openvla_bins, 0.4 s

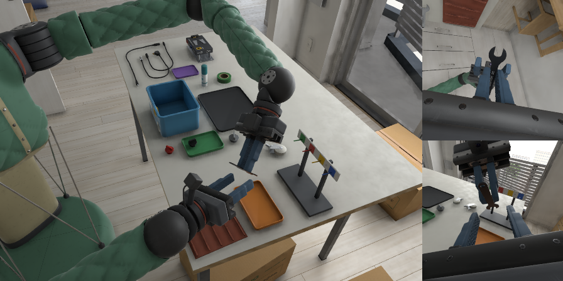R 63 96 726, 72 -40 58, 67 16 -73, 50. L 80 58 733, -38 92 -14, 67 17 -72, 11. Camera 767, 0 -72 -69

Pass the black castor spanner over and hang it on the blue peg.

147 120 145 129 126 128 97 128 128 128 128 128 128 0
